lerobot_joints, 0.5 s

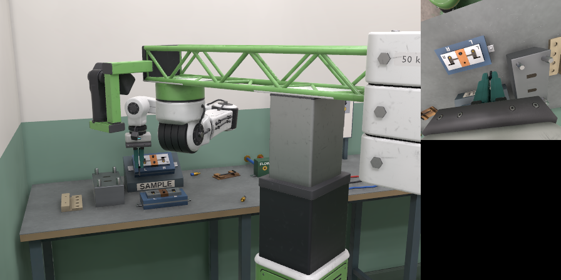R joints 74 87 -85 104 -91 95 -115, 741 -155 973, 0 1 -100, 56 83 1, 8. Torso joints 379. Base. Camera -636 894 1455, 67 -71 -22, -73 -69 -1
{"j1.pos": 73.6, "j2.pos": 87.2, "j3.pos": -84.8, "j4.pos": 104.1, "j5.pos": -91.4, "j6.pos": 95.3, "j7.pos": -115.4, "grip.pos": 9, "t1.pos": 379.3, "forward.pos": 0.0, "left.pos": 0.0, "turn_left.pos": 0.0}

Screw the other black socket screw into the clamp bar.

{"j1.pos": 83.5, "j2.pos": 85.7, "j3.pos": -88.0, "j4.pos": 109.0, "j5.pos": -93.4, "j6.pos": 93.1, "j7.pos": -150.2, "grip.pos": 0, "t1.pos": 379.2, "forward.pos": 0.0, "left.pos": 0.0, "turn_left.pos": 0.0}
